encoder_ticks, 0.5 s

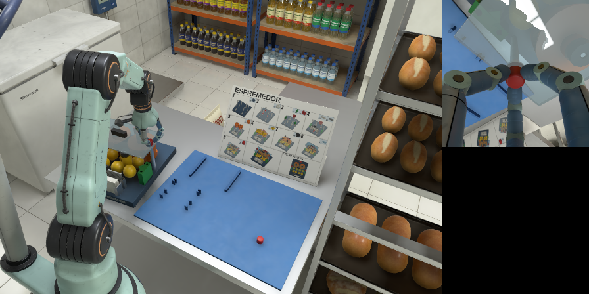R joints -23 18 103 -6 49 2, 431 185 177, 3 0 -100, 91 42 3, 15, tips 0 -15 145, 13 8 145, -15 8 145. Torso joints 221. Base. Camera -308 -531 1022, 65 37 -66, 50 -87 1
1783,2250,3217,1978,2602,2074,15,0,-15,145,13,8,145,-15,8,145,221,0,0,2048

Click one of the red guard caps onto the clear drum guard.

1783,2249,3217,1978,2603,2073,25,0,-20,145,18,10,146,-19,10,146,221,0,0,2048
